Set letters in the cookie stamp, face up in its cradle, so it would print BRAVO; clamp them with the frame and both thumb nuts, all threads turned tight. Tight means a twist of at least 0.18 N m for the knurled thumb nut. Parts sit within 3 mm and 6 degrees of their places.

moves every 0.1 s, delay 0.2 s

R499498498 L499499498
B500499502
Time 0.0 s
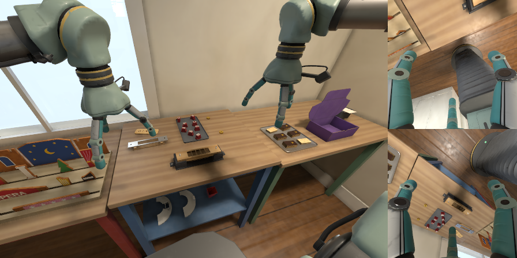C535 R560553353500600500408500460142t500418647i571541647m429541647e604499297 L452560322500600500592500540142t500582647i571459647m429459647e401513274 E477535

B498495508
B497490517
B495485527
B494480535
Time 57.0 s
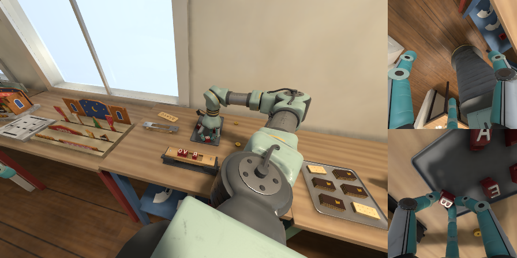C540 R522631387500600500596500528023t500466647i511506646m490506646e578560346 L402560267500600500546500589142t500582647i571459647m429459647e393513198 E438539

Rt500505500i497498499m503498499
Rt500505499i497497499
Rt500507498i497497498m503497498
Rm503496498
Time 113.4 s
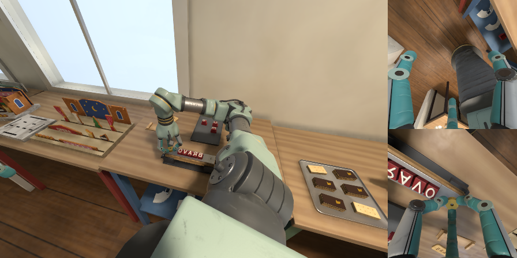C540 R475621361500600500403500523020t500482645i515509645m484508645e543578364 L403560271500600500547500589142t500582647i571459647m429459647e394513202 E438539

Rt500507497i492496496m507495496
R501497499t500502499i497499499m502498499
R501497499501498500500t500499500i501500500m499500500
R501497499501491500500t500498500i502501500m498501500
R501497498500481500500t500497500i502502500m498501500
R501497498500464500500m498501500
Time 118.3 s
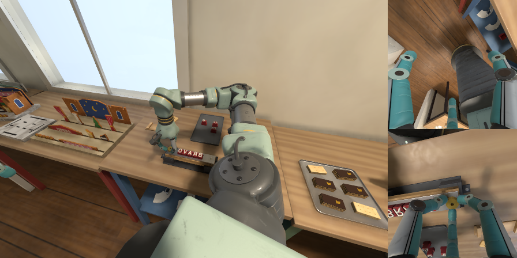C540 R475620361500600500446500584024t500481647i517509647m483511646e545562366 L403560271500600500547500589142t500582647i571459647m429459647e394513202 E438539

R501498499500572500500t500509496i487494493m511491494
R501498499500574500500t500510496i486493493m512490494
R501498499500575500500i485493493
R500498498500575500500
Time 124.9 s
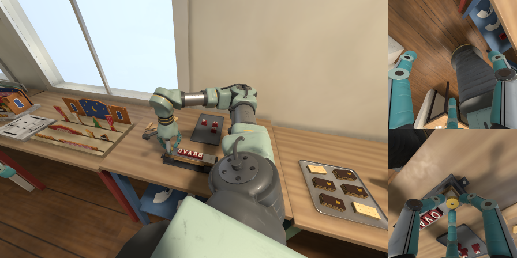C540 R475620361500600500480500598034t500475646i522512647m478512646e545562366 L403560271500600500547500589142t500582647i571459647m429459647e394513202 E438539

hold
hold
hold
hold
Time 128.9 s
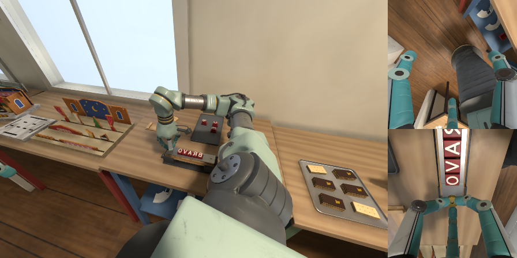C540 R473619358500600500427500431013t500486644i514506644m488509644e543571362 L402559267500600500546500589142t500582647i571459647m429459647e393513199 E438539

R501502499500526500500t500501500i494499498m503496498
R501502499500533499500i495500499m502496499
R501502499500533499500t500499500i495501499m501496499
R501502499500528500500i496502499m500497499
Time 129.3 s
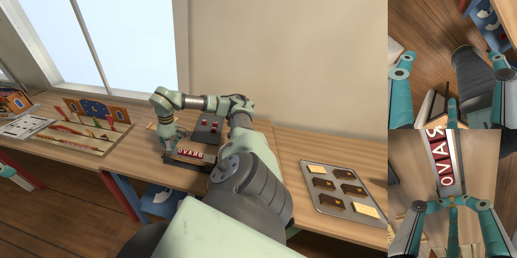C540 R473619358500600500414500448013t500487644i514504644m489510644e543572362 L402559267500600500546500589142t500582647i571459647m429459647e393513199 E438539

R501502499500522500500t500498501i497503500m499497500
R501499499500497500500
hold
hold
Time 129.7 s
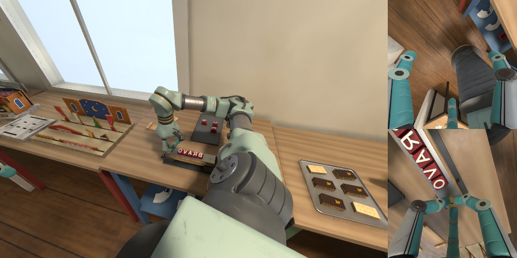C540 R475619362500600500403500476014t500486644i515504644m488510644e544574365 L403560271500600500547500589142t500582647i571459647m429459647e394513203 E438539

Rt500500501i497501500m501497500
hold
R501499499500500500500
Ri498500499
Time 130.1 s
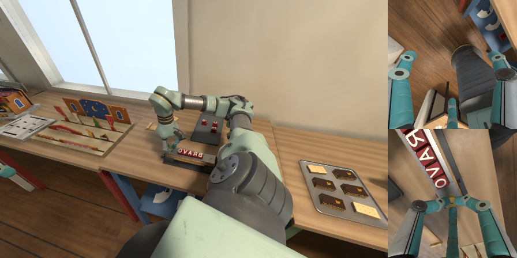C540 R475619361500600500406500467013t500486645i513506645m487509645e544574365 L403560271500600500547500589142t500582647i571459647m429459647e394513202 E438539

hold
hold
R501499499500498500500m501498499
R501500499501497500500t500497501i501501500m499499500
R501500499501496500500t500492501i506504501m494502500
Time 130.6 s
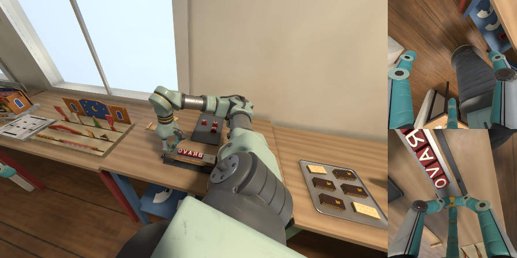C540 R475619361500600500405500468013t500486645i512506645m487509645e544573365 L403560271500600500547500589142t500582647i571459647m429459647e394513202 E438539

R501498500t500487502i510507502m490504502
R503490501t500487502i510506502m490505502
R507481504500498500500t500493501
R521480513500490500500t500498500i503502500m497502500
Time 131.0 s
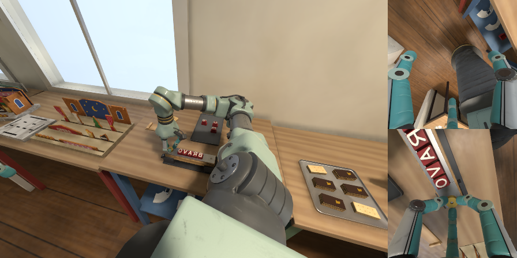C540 R475619361500600500406500465024t500479646i517509646m483510646e544573365 L403560271500600500547500589142t500582647i571459647m429459647e394513202 E438539

R536486524500479500500
R550494535500465500500
R558500540500455500500
R561502542500446500500
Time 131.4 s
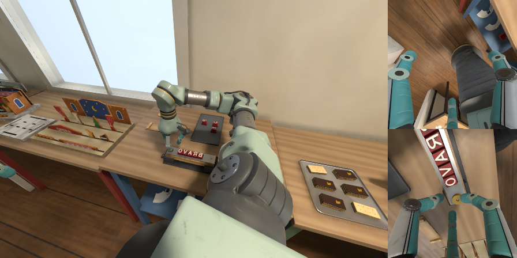C540 R479615364501600500409501458038t500473647i523513647m477514647e549568365 L403560271500600500546500589142t500582647i571459647m429459647e394513202 E438539

R561503543500440501500
R560502542500436501500
R558503541500434501500
R556503540501434501500
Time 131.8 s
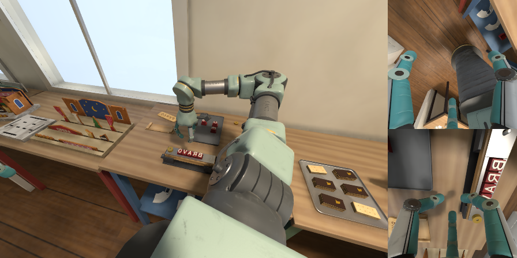C540 R495616373501600500442500419039t500473647i523514647m476514647e562546356 L402559267500600500546500589142t500582647i571459647m429459647e393513198 E438539

R554503538501434500500
R553503537501435500500
R553502536501435500500
R552502535500436500500
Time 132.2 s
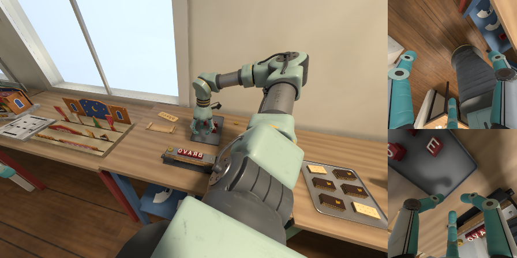C540 R512617386500600499506499400039t500473647i523514647m476514647e568533350 L402559267500600500546500589142t500582647i571459647m429459647e393513198 E438539

R552502536500436500500
R552503536501437500500
R552503536501438500500
R553504536501440500500
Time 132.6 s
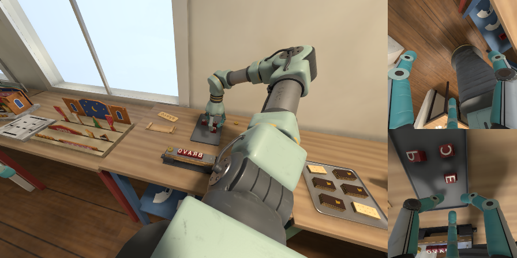C540 R527618398500600499566500425039t500473647i523514647m476514647e569530348 L402559267500600500546500589142t500582647i571459647m429459647e393513198 E438539

R553505536500442500500
R555507537500444499500
R554509537501448500500
R550513534501455499500
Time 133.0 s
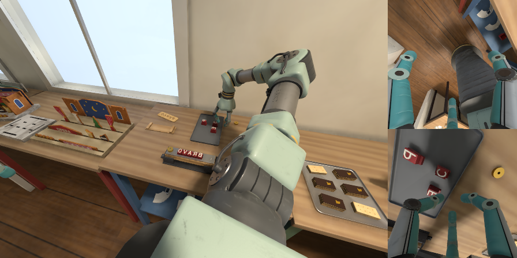C540 R543620409499600499598500478039t500473647i523514647m476514647e569534349 L402559267500600500546500589142t500582647i571459647m429459647e393513198 E438539

R542515529501464500500
R533515521501474499500
R523512514500482499500
R514507507
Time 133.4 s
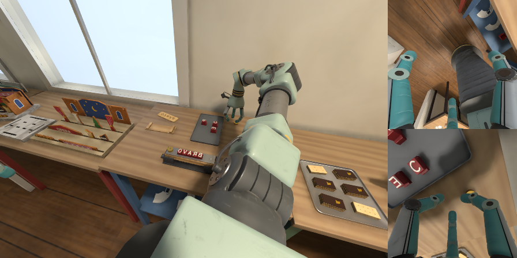C540 R558624420500600499596501527039t500473647i523514647m476514647e565543353 L402559267500600500546500589142t500582647i571459647m429459647e393513198 E438539

R507503502
hold
hold
hold
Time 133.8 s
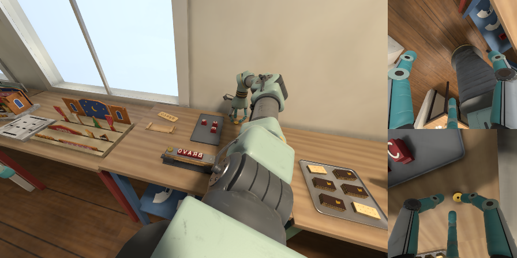C540 R564627424500600499591500542039t500473647i523514647m476514647e562551356 L402559267500600500546500589142t500582647i571459647m429459647e393513198 E438539

hold
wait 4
R503502500
R505507503
R506512505501500501500
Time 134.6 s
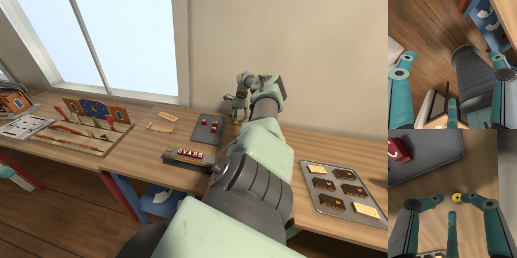C540 R564628425501600499591500542039t500473647i523514647m476514647e562552356 L402559267500600500546500589142t500582647i571459647m429459647e393513198 E438539

R506515504
R505516502
R503516499
R502511497
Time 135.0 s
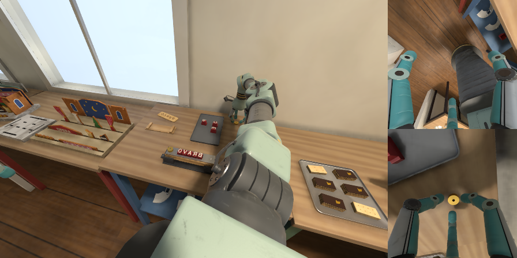C540 R566631427500600500591500542039t500473647i523514647m476514647e558558358 L402559267500600500546500589142t500582647i571459647m429459647e393513198 E438539

R501506497
hold
hold
hold
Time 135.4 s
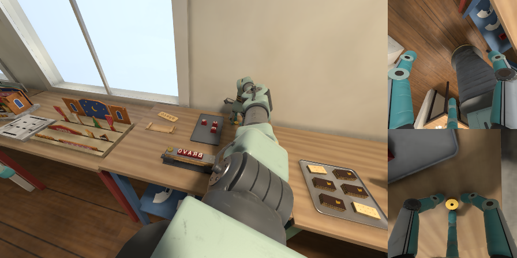C540 R566635427500600500591500542038t500473647i523514646m476514647e556563358 L402559267500600500546500589142t500582647i571459647m429459647e393513198 E438539

hold
Rt500504500i497498500m504498500
Rt500505500i496498500
Rt500505500i496498500m504498500
Rt500505500i496498500m504498500
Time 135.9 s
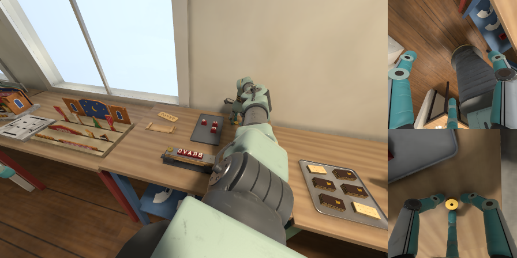C540 R566635427500600500591500542035t500475647i522513647m478513647e555563359 L402559267500600500546500589142t500582647i571459647m429459647e393513198 E438539

Rt500504500i496497500m504498500
Rt500503499i497498499m503498499
Rt500509496i489494495m511494495
Rt500510496i488493494m513492494
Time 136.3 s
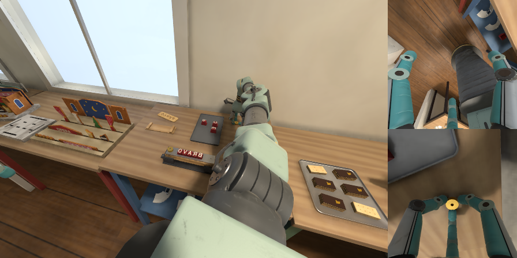C540 R566635427500600500591500542025t500480647i518510647m482511647e555563359 L402559267500600500546500589142t500582647i571459647m429459647e393513198 E438539

R500496497t500508497i491495496m510494496
R500488496i491495496m510494496
R499478496500499500500
R496471490501498500500t500507497i492495496m509495495
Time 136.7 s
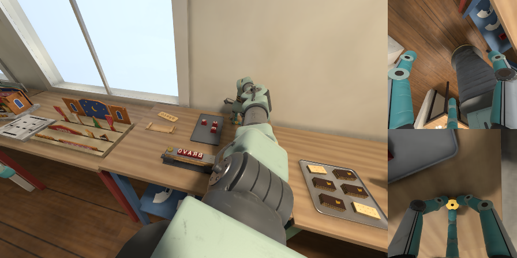C540 R566635427500600500591500542021t500482646i516509646m484510646e555563359 L402559267500600500546500589142t500582647i571459647m429459647e393513198 E438539

R491470482500496500500
R487472473500496500500
R481477462499494500500
R475482453499492501500i490495495m510494495
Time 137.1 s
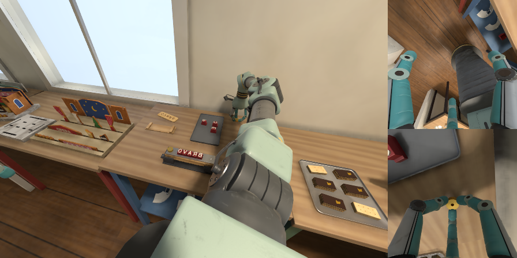C540 R565628425500600501590499545021t500482646i516509646m484510646e560554357 L402559267500600500546500589142t500582647i571459647m429459647e393513198 E438539

R470486444499490501500t500508496i490494495
R466488438499488501500
R464489435500486501500m511493495e518457473
R463488434500484500500t500509496i489494494m511493494e515462474
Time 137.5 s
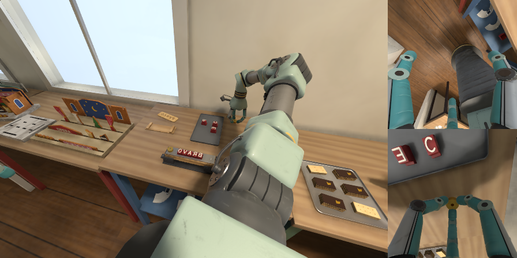C540 R558622413500600500586500552021t500482646i516509646m484510646e568536350 L402559267500600500546500589142t500582647i571459647m429459647e393513198 E438539

R463488434500483501500i488493494m512493494
R463488434499483500500
R463488435499483501500
R462488435499483500500
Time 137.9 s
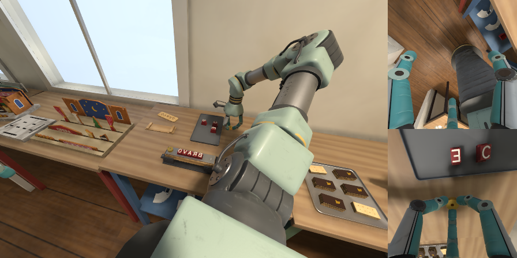C540 R547619394500600501576499565020t500482646i515509645m484510646e573522342 L402559267500600500546500589142t500582647i571459647m429459647e393513198 E438539

R462488435499483501500
R463489434499484500500
R464490435499485500500
R464492436500486500500
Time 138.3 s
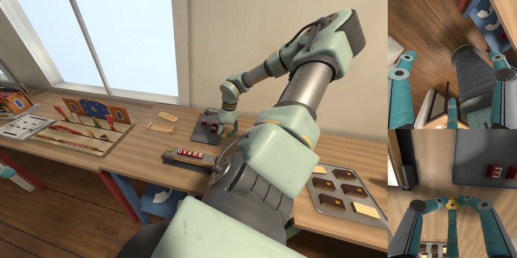C540 R535616375500600500564500577020t500482646i515509645m484510646e574513336 L402560267500600500546500589142t500582647i571459647m429459647e393513198 E438539

R466497440500488501500e493495502
R470502447500490501500e493502507
R476506457499493501500
R482508467499495500500
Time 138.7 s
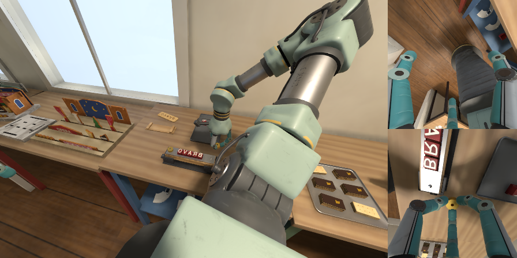C540 R525615356501600501552499586020t500482646i515509645m484510646e572508334 L402559267500600500546500589142t500582647i571459647m429459647e393513198 E438539

R489506478
hold
R498501494
hold
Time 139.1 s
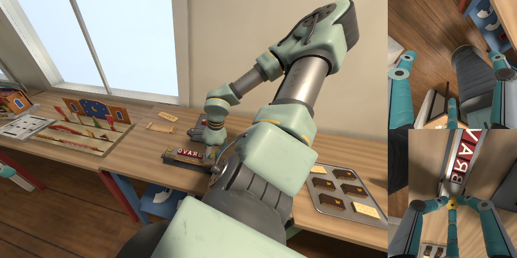C540 R519617346500600500547500588020t500482646i515509645m484510646e570510337 L402559267500600500546500589142t500582647i571459647m429459647e393513199 E438539

R500499498
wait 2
R500499498
R500500498
R500502497
R501504498
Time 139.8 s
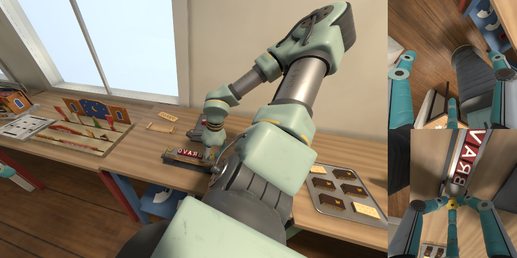C540 R518617346500600500547500588020t500482646i515509645m484510646e570511338 L402559267500600500546500589142t500582647i571459647m429459647e393513198 E438539

R501505498
R501505499
R500504499
hold
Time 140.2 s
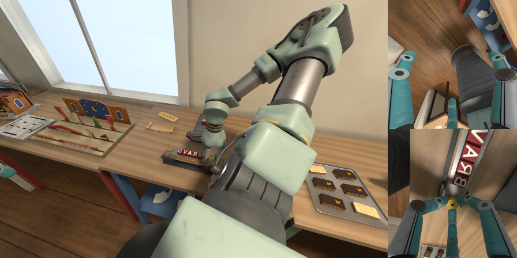C540 R518619345500600500547500588020t500482646i515509645m484510646e570512338 L402559267500600500546500589142t500582647i571459647m429459647e393513198 E438539

hold
hold
hold
hold
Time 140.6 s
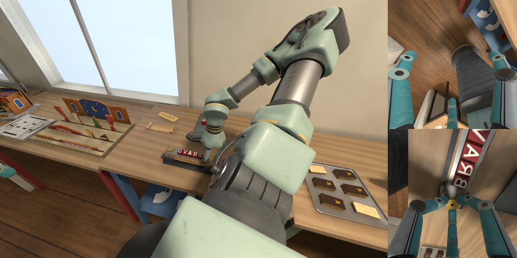C540 R518620345500600500547500588020t500482646i515509645m484510646e569513339 L402559267500600500546500589142t500582647i571459647m429459647e393513198 E438539

hold
R501499500
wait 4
R501498499500502500500
R501498499500508500500
R501498499500518500500
